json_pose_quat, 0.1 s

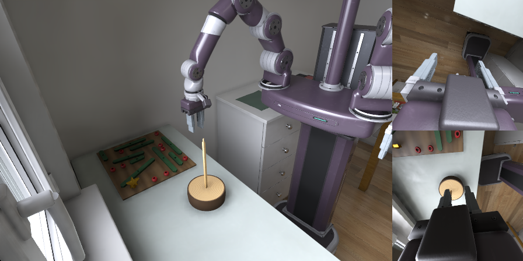R 441 -261 1038, 1 0 -100, -100 -1 -1, 35. L 280 349 1120, 0 0 -100, 0 -100 0, 94. Base. Camera 955 398 1529, -52 -67 -52, -76 64 -6
{"right": {"position": [0.441, -0.261, 1.038], "rotation": [0.000, -0.711, 0.703, -0.004], "gripper": 0.035}, "left": {"position": [0.280, 0.349, 1.120], "rotation": [0.000, -1.000, 0.000, -0.001], "gripper": 0.094}, "base": [0.000, 0.000, 0.000]}

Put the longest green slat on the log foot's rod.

{"right": {"position": [0.444, -0.263, 1.036], "rotation": [0.001, -0.711, 0.703, -0.003]}, "left": {"position": [0.282, 0.346, 1.120], "rotation": [0.001, -1.000, 0.000, -0.001]}, "base": [0.003, -0.003, -0.004]}
